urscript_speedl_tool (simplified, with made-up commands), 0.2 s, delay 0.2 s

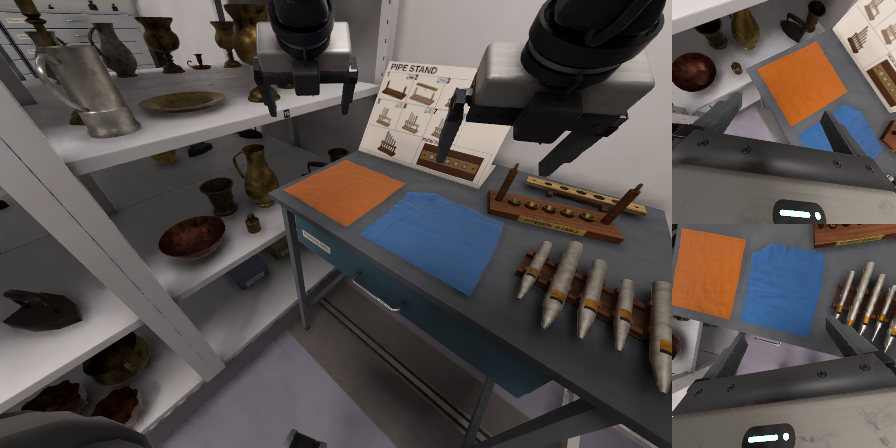R 198 126 281, 14 88 46, 95 0 -30, 110. L -45 102 430, -6 78 63, 100 0 10, 110. Base. Camera 1192, 0 64 77, 100 0 0

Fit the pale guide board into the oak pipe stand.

right: speedl(in_tool([0.000, 0.000, 0.000, 0.00, 0.00, 0.00]), a=5)
right: rq_move(0)
left: speedl(in_tool([0.000, 0.000, 0.000, 0.00, 0.00, 0.00]), a=5)
left: rq_move(0)
set_base([0.278, 0.009, 0.26])
